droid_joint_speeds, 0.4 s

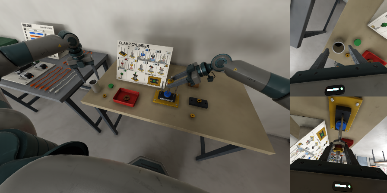R joints 78 39 -80 104 -75 53 -33, 601 -7 160, 1 74 -68, -100 1 0, 47. L joints 90 75 -89 100 -90 90 -117, 537 529 119, 0 -1 -100, 61 -79 1, 80. Torso joints 725. Base. Head 16 51. Camera 129 22 584, 60 17 -78, 27 -96 0

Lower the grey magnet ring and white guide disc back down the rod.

[-0.20, -0.02, -0.10, -0.08, -0.10, -0.16, -0.16, 0.71, 0.00, 0.00, 0.00, 0.00, 0.00, 0.00, 0.00, 0.37, -0.002, 0.000, 0.000, 0.000, 0.00, 0.00]
